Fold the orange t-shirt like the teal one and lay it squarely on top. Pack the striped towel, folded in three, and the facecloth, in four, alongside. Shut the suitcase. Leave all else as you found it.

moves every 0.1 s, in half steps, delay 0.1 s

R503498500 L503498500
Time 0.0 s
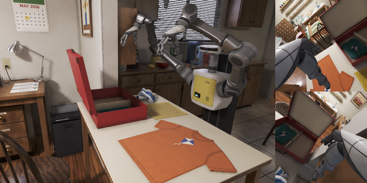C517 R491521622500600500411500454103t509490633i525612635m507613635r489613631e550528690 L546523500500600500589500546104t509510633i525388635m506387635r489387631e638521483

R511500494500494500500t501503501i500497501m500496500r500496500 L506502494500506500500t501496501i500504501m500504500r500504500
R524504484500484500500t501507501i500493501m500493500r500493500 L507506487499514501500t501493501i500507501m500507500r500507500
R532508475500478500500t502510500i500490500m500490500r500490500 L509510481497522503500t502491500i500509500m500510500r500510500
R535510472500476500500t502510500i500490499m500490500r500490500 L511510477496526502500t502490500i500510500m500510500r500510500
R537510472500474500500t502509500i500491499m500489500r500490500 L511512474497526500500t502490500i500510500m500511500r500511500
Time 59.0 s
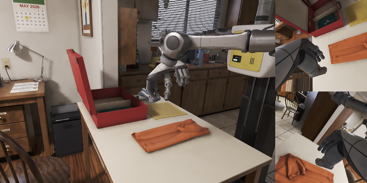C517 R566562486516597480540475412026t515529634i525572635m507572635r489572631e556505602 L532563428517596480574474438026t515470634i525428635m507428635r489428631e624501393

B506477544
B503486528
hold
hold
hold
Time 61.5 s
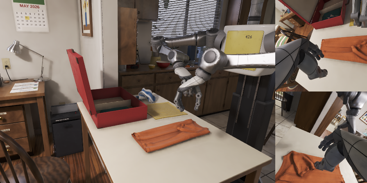C517 R575577489510599486515485402046t513519634i525582635m507582635r489583632e546518606 L564577438514599490592484465042t514478634i525421635m507420636r489420631e654511386

R522532526506528503500 L555532549503488506500
R522534526506528503500 L556534551503488506500
R522532523506526503500 L556534551504488504500
R522532523506526503500 L555532549504488504500
R522532523507526501500 L554532548502488504500
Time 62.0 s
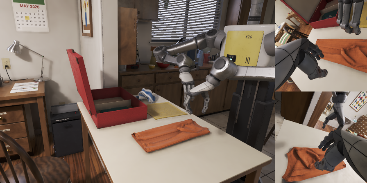C517 R581586496506599489490490401046t513519634i525582635m507582635r489583632e552536610 L578586451509599494596490476042t514478634i525421635m507420636r489420631e661525386

R522532523507526501500 L554532548502488504500
R520530525506526503500e523546499 L552530550503488506500e515556517
R520530522506524503500 L551530545503488506500
R519528521506524503500 L549528544502490504500
R519528521507522501500 L546528541503490503500
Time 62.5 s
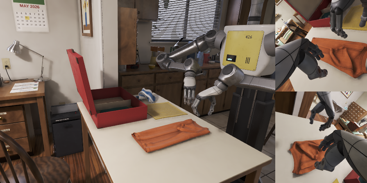C517 R586594502502600494466495406046t513519634i525582635m507582635r489583632e560550611 L592594464505600497599495487042t514478634i525421635m507420636r489420631e666540389

R517526519506520503500 L542526540503490503500
R516524518504520501500 L539524537502492504500
R515522517504518501500 L538520536502492504500
R513520515504516501500 L536520532500492503500e512540522
R512518514504514501500 L530518526500494503500
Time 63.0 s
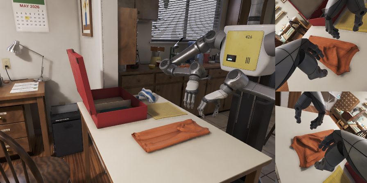C517 R589601507501600498449498414046t513519634i525582635m507582635r489583632e567561611 L602601474501600500600499496042t514478634i525421635m507420636r489420631e671556396

R509510508 L517510517501496501500
R504502504501502501500 L507504507
hold
hold
hold
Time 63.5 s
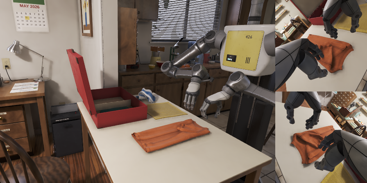C517 R591604509500600500443500418046t513519634i525582635m507582635r489583632e570565611 L606604478500600500600500499042t514478634i525421635m507420636r489420631e673561399

R503498500
R503504500 L503504500
R506516503 L506516500499500501500
R509530505499500501500 L506530500
R510538507497500503500 L507538501500500503500
R509542508e519512518 L507542501502500504500
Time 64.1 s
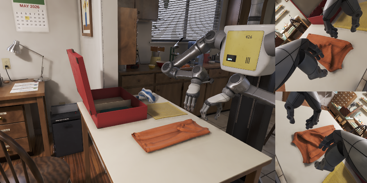C517 R592607509500600500443499418046t513519634i525582635m507582635r489583632e572566612 L607607478500600500600500499042t514478634i525421635m507420636r489420631e675562400

R509546508496500502500e519510518 L508544500500500506500
R509544505496500502500e522512518 L508544500
R509540505496500502500e523512516 L506540500500500506500
R504534504496500502500e519510512 L504536501
R503530503e513508507 L503530500
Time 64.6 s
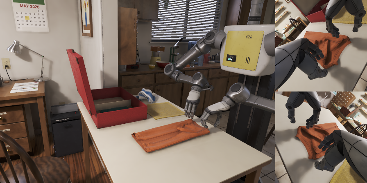C517 R594619511498600497443496418046t513519634i525582635m507582635r489583632e578570616 L608619478496600500600504499042t514478634i525421635m507420636r489420631e682566402

R501526501e509506503 L501524501
R501522501e506504500 L500520500
R501516501e504504498 L501516501
R503512500e504502498 L503512500
R503506500 L503508500
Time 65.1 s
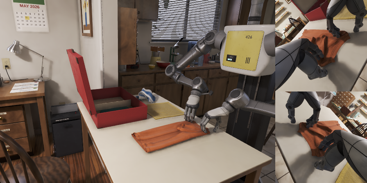C517 R594626511497600496443495418046t513519634i525582635m507582635r489583632e580572618 L608626477495600500600505499042t514478634i525421635m507420635r489420631e684569403

R501504501m500501500 L503506500
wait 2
Ri500501500
R501504501t500499500m500501501
hold
R500504500t500503500i500497500m500498500r500496500 L500504500t501496500i500502500m500503500r500503500
R497504497t501504500i500495500m500496500r500495500 L499504501t501495500i500504500m500504500r500505500
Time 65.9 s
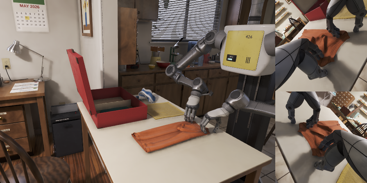C517 R594626511497600495443494418047t513519634i525582635m507582635r489583632e581572618 L608626477494600500600506499042t514478634i525421635m506420635r489420631e685569404

R497504494m500496500r500495500 L497504500m500504500r500505500
R497504494503500500500t501504500i500495500m500496500r500495500 L496504499500500497500t501496500i500504500m500504500r500505500
R496504496t501504500i500496500m500496501r500495500 L494504500t501496500i500504500m500504500r500505500
R497504497i500496500m500497501r500495500 L494504500m500503501r500505500
R497504497t501503500i500496500m500497501r500494500 L497502500t501496500i500504500m500503501r500505500
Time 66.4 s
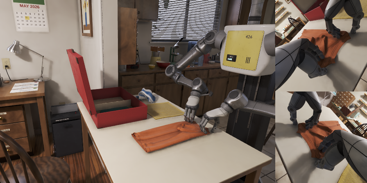C517 R593626509497600496444495418034t514524634i524575635m506575635r489574632e580572616 L606626478495600500600505499030t515473634i525427635m506427634r489428631e683569404

R497504497503502497500t501503500i500496500m500496500r500494500 L497502500500500497500t501496500m500503501r500505500
R496504496t501503500i500496500m500496500r500494500 L494504500t501496500i500503500m500503501r500505500
R497504494t501503501i500497501m500497501r500494500 L494504500t501496500i500504500m500503501r500505500
R498504496503500500500t501504500i500497500m500497501r500494500 L496504499500500497500t501496500m500503501r500505500
R497504497t501504500i501497500m500497501r500494500 L497504500t501496500i500503500m500503501r500505500
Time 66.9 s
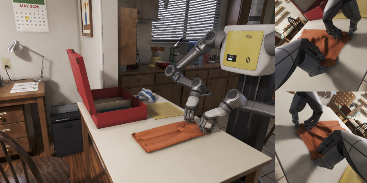C517 R592626508498600497443496418023t515529634i524568635m506568634r489565632e579572614 L605626478496600500600504499018t516467634i525433635m506433634r489436631e681569404

R496504496t501505500i501496500m500497501r500494500 L496504499t501496500i500503500m500503501r500505500e486496498
R496504496503500497500t501504500m500497501r500494500 L496504499t501496500m500503501r500505500e486494498
R497504494t501505500i500497501m500497501r500494500 L494504500500500497500t501496500i500503501m500503501r500505500e489498500
R497506494t501505500i500497501m500497501r500494500 Lt501496500m500502501r500505500
Rt501505500i500497501m500497501r500495499 L497504500t501495500i500503500m500502501r500505500
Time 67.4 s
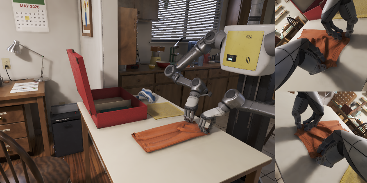C517 R591626506499600498443497418010t516535634i525561635m506561634r489556632e578572612 L603626478497600500600503499007t516462634i524439635m506439634r489444632e679568404

Rt501505500i500497501m500497501 Lt501495500i500504500m500502501r500504500
Rt501506500i500496500m500497501 Lt501494500i500504500m500502501
R501506501t501507500i500495500m500496501 Lt501494499i500504500m500503501
Rt501508499i500494499m500495500 Lt501493499i500505500
Rt501508498i500497499m500499499 Lt501493500i500505500m500498501
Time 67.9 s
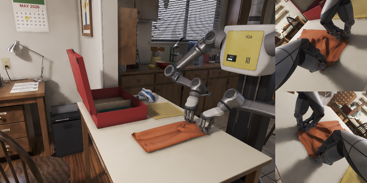C517 R590626506499600498443497418002t516538636i525556636m506557636r489552631e577572612 L603626478498600500600502499000t517458635i525444635m506443635r489448632e678568404

Rt502517495i498493497m500496498 Li500505499
Rt503524492i497489496m500494498 Lt501493498i500503499m501500500
Rt503527490i497489495m500493497 Lt502486494i498507497m500504499
Rt503527490 Lt502479491i497512495m500506498
R499498501t503526490i498487495 L499496499t503476490i497512495m499506498
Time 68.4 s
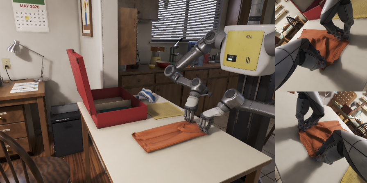C517 R590626506499600498443498418000t516539636i524555636m507556635r489552631e577572612 L603626478498600500600502499000t517456635i525448635m506444634r489448632e678568404

R494486500501500499500t503526491 L496484496500500497500t503477491
R490474496501500499500t503525491e479482491 L491472495t502478491i495510496
R489464495503500497500t503526490m499493497 L489464495501500499500t502479491i495510496
R487462493t503522491 L489462495503500497500t502479491
R486460492501500499500t502522491 L487462493t502479492
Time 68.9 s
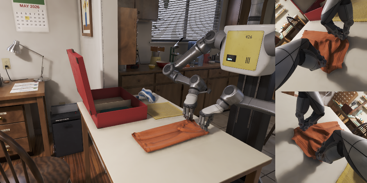C517 R588620505501600499443500418000t517543635i526550634m507557635r489552631e574569610 L601621476500600501600500499000t518453634i526447635m506448633r489448632e676565402

R483458492501500499500t502522492 L484460491500500497500t502479492e473472485
R481456491503500497500t502522492 L483460489500500497500t500497499i498502499m501497502r500498500e471468484
R479458491503500497500t502522491 L480458489503500497500t500501500i498499500m501496502r500496500e473468485
R477458486500500497500t502522491i496491496m499491496 L477458489503500497500i498499500e473468485
R474458487500500497500t502522491 L476458488501500496500t500497499i499499500m500499501r500498500
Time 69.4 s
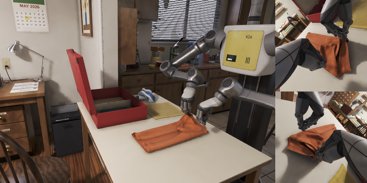C517 R583610502503600501443503418000t517544635i526550634m507557636r489552631e567563607 L596610474502600502600498499000t517456635i525447635m506445635r489446631e670558398

R474458487503500497500t502522491 L476460488t501495498
R474460487503500497500t502522491 L474462487501500499500t501496498
R473462485t502522491 L473464485503500497500
R470466485501500499500t502521491e473462485 L473466485t501495499
R470468485503500497500t502521491 L473468485500500497500t501494498
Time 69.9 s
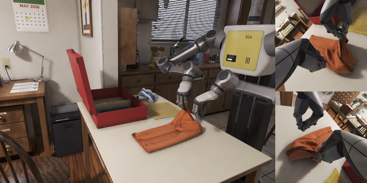C517 R575600498506600502443505418000t517544635i525552635m506557636r489552631e560556603 L588600470505600504600495499000t517457635i524447635m506444635r489445631e663550395

R471470487t502521491 L473472485500500497500
R474472487500500497500t502521491 L474474487t501495499
R476476488t502521491 L476476488501500499500t501495499i501499500
R476478488501500499500t502521491 L478480488
R486486492t502521491 L486486492t501497498i501497500
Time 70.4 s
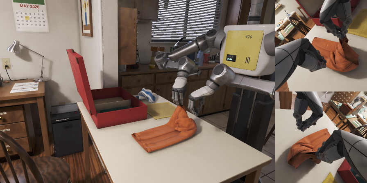C517 R568593495508600503443507418000t517544635i525552635m506557636r489552631e554547600 L581594466508600505600492498000t517457635i525447635m506444635r489445631e658542393

R496494496t502521491 Lt500498499
Rt502521491 L501498501t501497499
R501498501t502521491 Lt501495499i500498500
Rt502521491 Lt501495498
Rt502521491 Lt501496498i501498500
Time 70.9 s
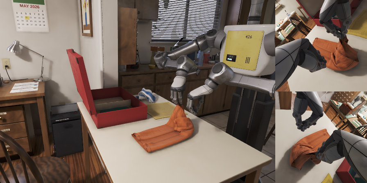C517 R566592494508600504443508418000t517544634i525552635m506557636r489552631e553546599 L580593465508600505600492498000t517457635i525447635m506444635r489445631e657541393

Rt502521491 Li501498500
Rt502521491 L501500499t501495499i501498500m500501500
Rt502521491 Lt501495499
Rt502521491 L501500501
Rt502521491 Lt501497498i501497500
Rt502521491
Rt502521491
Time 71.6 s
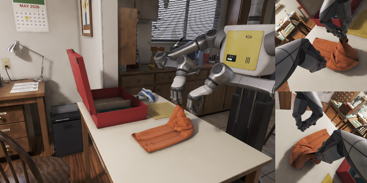C517 R566592494508600504443508418000t517544634i525552635m506556636r489552631e553546599 L580593465508600505600492498000t517457634i525447635m506445635r489445631e657541393

R501500501t502521491 L504498501i501496500m500499500
R509504505t502521491 L511498500t499504500i502489502m500492500r500492501
R517510508t502521491 L518498501t497518501i502476503m500485501r500481501
R523514511499500501500t502521491 L523498502499500501500t496526501i502472501m500475501r500478500e511500494
R524516512t502521491 L526498502497500503500t497520500i501479499m500481500r500485499e513502495
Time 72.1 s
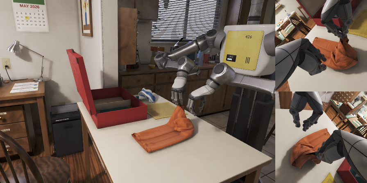C517 R568593495508600504443508418000t517544634i525552635m506556636r489552631e554547599 L582593465507600505600493499018t516468634i527432638m506434636r489432632e659541392

R523518514t502521491 L527500504499500504500i499488498r500490499e515502495
R526520513499500501500t502521491 L528500502499500504500t500502499i498496498e520506497
R526520513t502522491 L530500503497500503500m500499500e518510498
R527524515500500503500t502522491 L530502503497500503500t500499500i499501500e518510498
R527524515500500503500t502521491 L528502505497500503500e517510500
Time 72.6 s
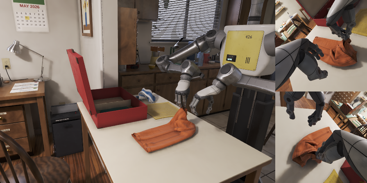C517 R574599498507600503443506418000t517544634i525552635m506556636r489552631e558552602 L589593466504600502600496499048t513482634i526417635m506419635r489418631e663543391

R527526515t502521491 L530502506496500504500e517512500
R527528515500500503500t502521491 L530502509497500506500
R527530515t502522491 L529504511t500499500i499501499
R526530513497500503500t502522491 L524504512499500501500
R524532512497500503500t502521491 L524506512
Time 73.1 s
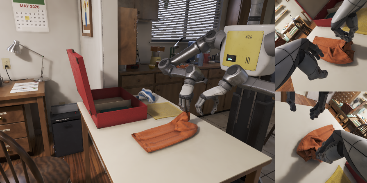C517 R581606502504600503443505418000t517544634i525552635m506556636r489552631e563559605 L596594467500600501600500499046t513481634i525418635m506419635r489418631e669546391

R524532512499500504500t502521491e520520511 L523510514
R524532512499500504500t502521491e519518509 L523512514
R522532512497500503500t502521491 L522516512
R520532511497500503500t502521491 L520518511
R519530509t502521491 L519518509
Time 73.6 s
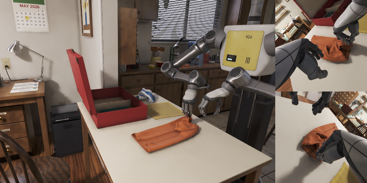C517 R586615504501600500443501418000t517544634i525552635m506556636r489552631e569565608 L602597470500600500600500499046t514480634i524418635m506419635r489418631e671551393

R519528509t502521491 L519518509
R516524509t502521491 L517518508
R514522508t502522491 L514518508
R513522507t502522491 L513516507
R511520505t502522491 L511512505
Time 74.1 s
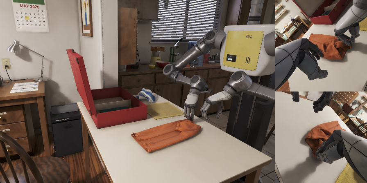C517 R590622506501600500443500418000t517544634i525552635m506556636r489552631e575570611 L606603472500600500600500499046t514480634i524418635m506419635r489418631e675556395

Rt502521491 L507506504
Rt502521491
Rt502521492 L501500501
Rt502522492
R501500501t502522491 L500500503t500502500i500498500m500498500r500498500e494496497
Rt502521491 L496506507499502501500e490500502
